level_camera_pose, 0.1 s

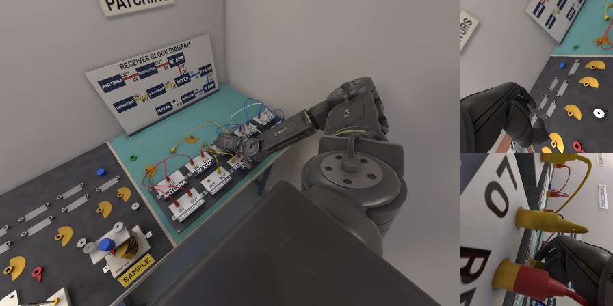R -28 552 482, -11 57 81, -99 -11 -6, 1, tips 13 31 89, 15 52 92, 6 37 56, -8 35 50, -18 34 46. L -512 390 62, -15 99 -7, 45 0 -89, 12, tips 14 -22 90, 14 -57 92, 5 -36 62, -8 -34 55, -18 -33 49. Base. Head -42 53. Camera 1443, 0 80 60, 100 0 0
R493638371489557581401489494001t500500500i500500500m500500500r500500500l500500500 L372597265485599493545500411012t500500500i500500500m500500500r500500500l500500500 B500500500 E500500

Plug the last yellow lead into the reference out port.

R494638371489557581401490494015t501488502i499505500m500500505r500498505l500500502 L372597265485599493545501411013l501500500 B500500499
